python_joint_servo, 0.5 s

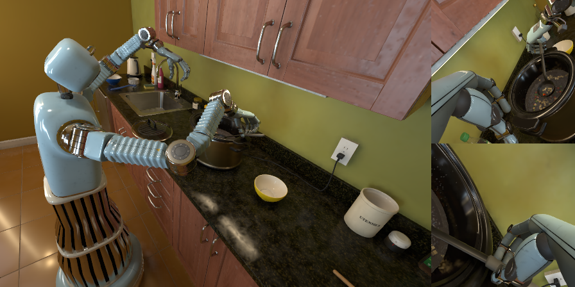R joints 73 65 -34 85 51 -78 14, 687 -329 227, 3 -34 -94, 100 9 0, 16, tips 17 72 126, 25 105 127, 7 105 127, -12 105 122, -28 101 106. L joints 101 69 -45 86 104 -80 3, 555 115 384, 0 0 -100, -71 71 0, 46, tips 16 -58 127, 25 -120 127, 6 -121 127, -11 -121 123, -27 -124 106. Torso joints 371. Camera 25 -849 652, 58 63 -52, 78 -61 13
right.servo_j([1.273, 1.138, -0.588, 1.481, 0.896, -1.367, 0.240])
right.gripper.move(0.016)
right.move_thumb(0.017, 0.072, 0.126)
right.move_index(0.025, 0.105, 0.127)
right.move_middle(0.007, 0.105, 0.127)
right.move_ring(-0.012, 0.105, 0.122)
right.move_little(-0.028, 0.101, 0.106)
left.servo_j([1.757, 1.204, -0.779, 1.502, 1.817, -1.391, 0.060])
left.gripper.move(0.046)
left.move_thumb(0.016, -0.058, 0.127)
left.move_index(0.025, -0.120, 0.127)
left.move_middle(0.006, -0.121, 0.127)
left.move_ring(-0.011, -0.121, 0.123)
left.move_little(-0.027, -0.124, 0.106)
torso.move(0.371)

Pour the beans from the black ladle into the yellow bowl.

right.servo_j([1.453, 1.076, -0.727, 1.569, 0.707, -1.576, 0.225])
right.gripper.move(0.001)
right.move_thumb(0.018, 0.087, 0.120)
right.move_index(0.024, 0.095, 0.125)
right.move_middle(0.006, 0.099, 0.126)
right.move_ring(-0.011, 0.103, 0.122)
right.move_little(-0.028, 0.102, 0.106)
